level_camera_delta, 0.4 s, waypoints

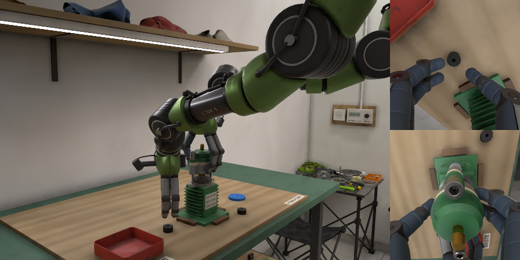R 17 211 918, -1 100 1, 77 1 -64, 49, tips 0 -32 144, 12 34 146, -12 33 146. L -64 295 819, 1 100 0, -18 0 98, 29, tips 0 24 145, 12 -22 147, -12 -22 147. Base. Camera 366, 0 12 99, 100 0 0

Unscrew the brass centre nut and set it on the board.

R499489501500500500485t500524493i500479495m500479495 L500500500t500500500i500500500m500500500 B500500500
